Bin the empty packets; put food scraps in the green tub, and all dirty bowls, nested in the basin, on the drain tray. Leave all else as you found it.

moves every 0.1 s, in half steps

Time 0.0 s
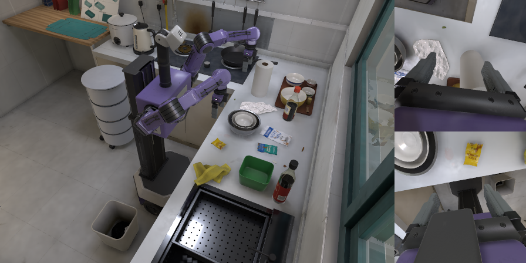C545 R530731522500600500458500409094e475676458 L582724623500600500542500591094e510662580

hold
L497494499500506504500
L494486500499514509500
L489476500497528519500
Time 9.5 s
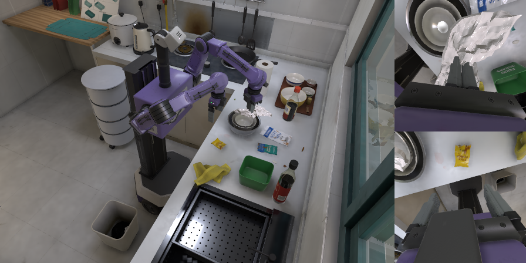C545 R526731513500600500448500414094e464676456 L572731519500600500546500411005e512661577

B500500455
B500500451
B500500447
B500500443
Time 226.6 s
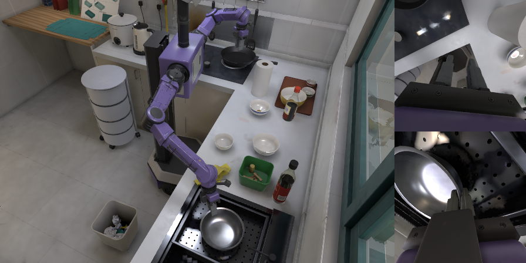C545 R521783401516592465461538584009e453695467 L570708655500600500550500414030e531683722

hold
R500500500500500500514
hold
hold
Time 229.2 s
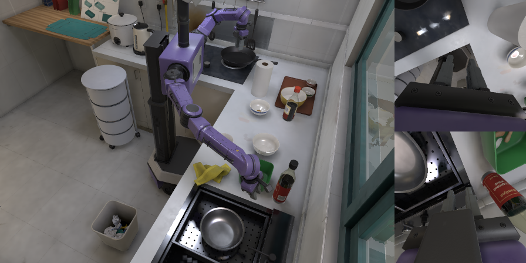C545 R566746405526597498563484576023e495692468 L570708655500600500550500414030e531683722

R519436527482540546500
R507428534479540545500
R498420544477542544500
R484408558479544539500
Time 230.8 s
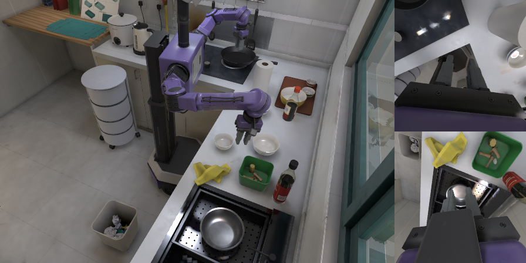C545 R547702439485599499598515509023e480670469 L570708655500600500550500414030e531683722

hold
R498500501
B500500502
B500500507
B500500516
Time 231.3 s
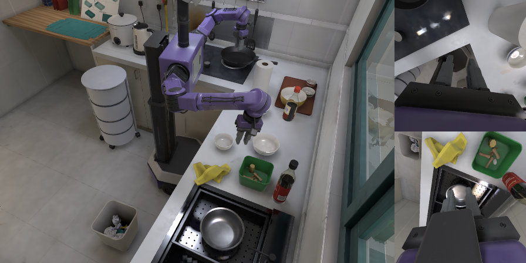C545 R548703440485599499598515510023e480670469 L570708655500600500551500414030e530683723

B500500526
R503500503 B500500535
L499500503 B500500542
L499500503 B500500549
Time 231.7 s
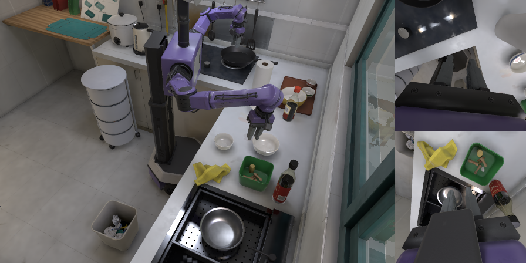C545 R563703448485599497597515520023e493670470 L564708664500600500559500419030e518683728

B500500556
B500500563
R501498502 B500500569
L499500503 B500500573
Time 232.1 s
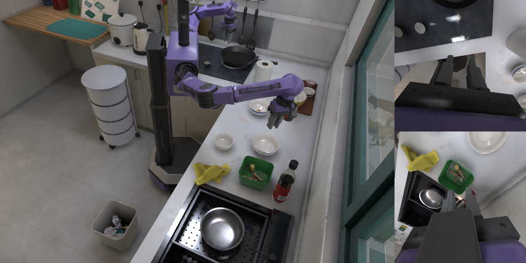C545 R589703467486599495592515536023e516670476 L551707680500600500572500431030e495684734

B500500577
R501500502 B500500581
B500500584
B500500586
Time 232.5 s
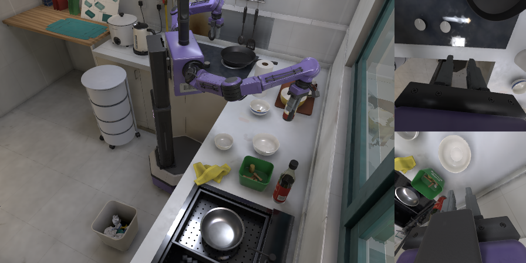C545 R617703498487599492581515557023e544670490 L531707697500600500586500449030e463684736

B500500586
B500500586
B500500585
B500500583
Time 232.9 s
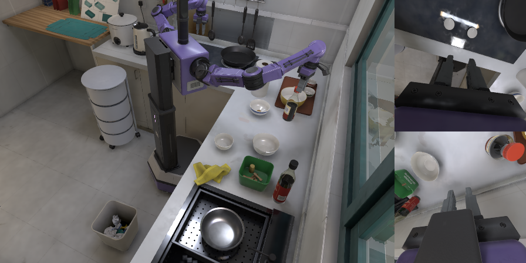C545 R638703538490599489564515575023e569670512 L505708709500600500596500472030e430684730

B500500580
B500500576
B500500572
R499500498 B500500566
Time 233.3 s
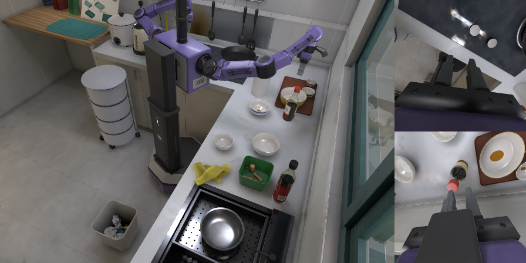C545 R648703577493599487546515588023e586670536 L480708714500600500600500494030e402684718

B500500560
B500500553
R499500498 L502500499 B500500546
B500500538
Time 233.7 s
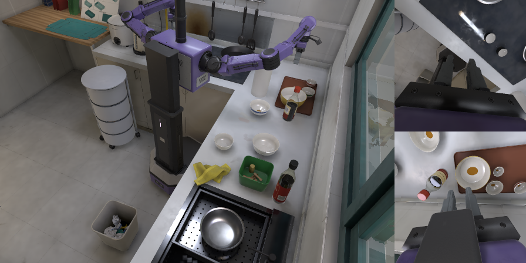C545 R649703605495599486531515594023e595670556 L462708714500600500599500510030e384684706

R501500497 B500500530
R501500497 B500500521
B500500513
R500500496 L502500499
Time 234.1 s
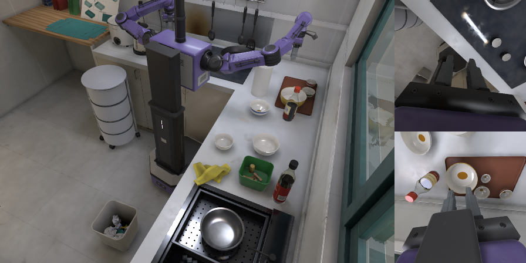C545 R649703617496599485525515596023e598670564 L454708713500600500599500517030e377684700

hold
hold
hold
hold
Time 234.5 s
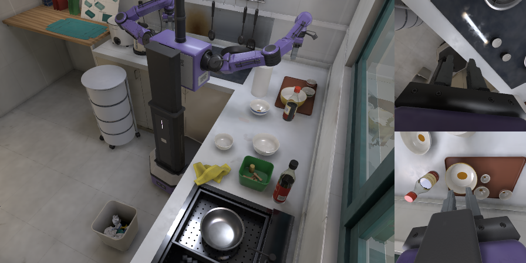C545 R649703617496599485525515596023e598670564 L454708713500600500598500517030e377684699

R508524503
R519552505
R534590510
R546614514
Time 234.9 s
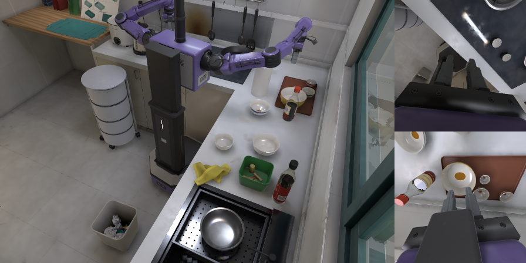C545 R651711618496599485525515596023e599673565 L454708713500600500598500517030e377684700

R553632515
R553638515
R552638516
R549630515
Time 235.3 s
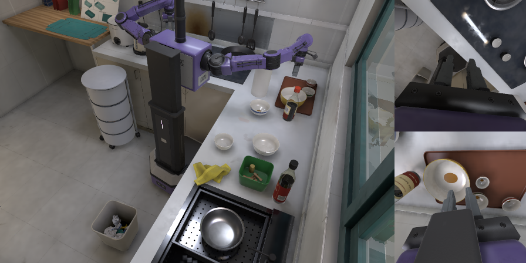C545 R661735621495599485525516596023e602681572 L454708713500600500598500517030e377684700

R542608513
R532580509
R517544506
hold
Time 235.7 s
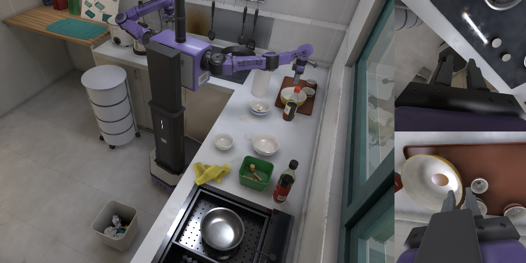C545 R667752623495599485525516596023e603688581 L454708713500600500598500517030e377684699

R503502501501500497500
R500498500
hold
hold
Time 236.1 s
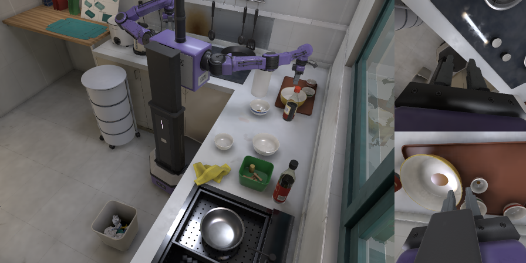C545 R667752623496599485525515596023e603688580 L454708713500600500598500517030e377684700

R501518497
R500538494
R499548492
R499544492
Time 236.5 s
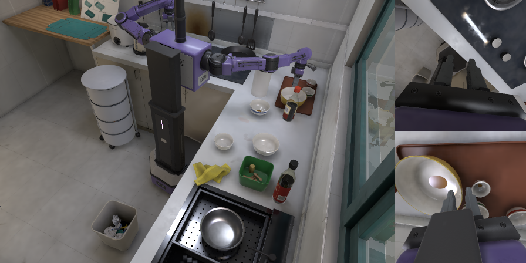C545 R667758622496599485525515596023e603690580 L454708713500600500598500517030e377684700

R500536494
R498530494
R499518496
R499508498
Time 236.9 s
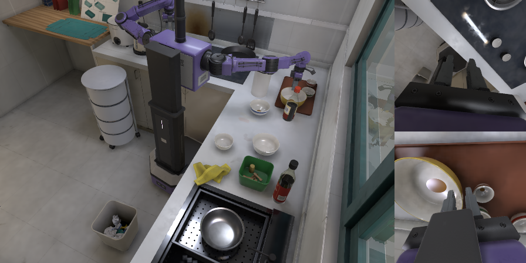C545 R667763621496599485525515596023e603692580 L454708713500600500598500517030e377684700

hold
hold
R500500500500500500477
hold
hold
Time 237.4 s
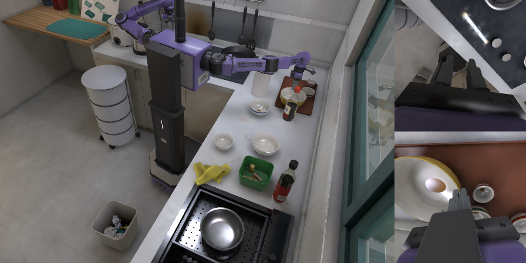C545 R667763621496599485525515596004e603692580 L454708713500600500598500517030e377684700

hold
R500490500
R500474500
R500462500
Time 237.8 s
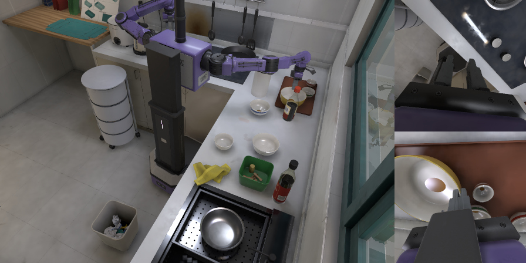C545 R667762621496599486525515596003e603691579 L454708713500600500598500517030e377684700

R500456500
R498464501
R498478501
hold
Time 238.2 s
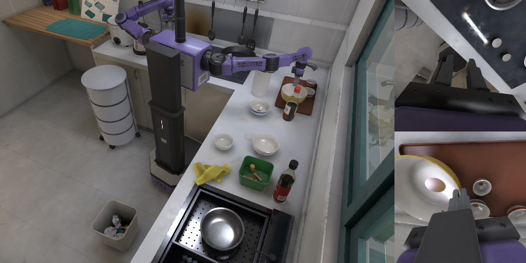C545 R667756621496599486525515596003e603689578 L454708713500600500598500517030e377684700

hold
hold
R493476503500494500500
R486450508500488500500
R474418515500478500500
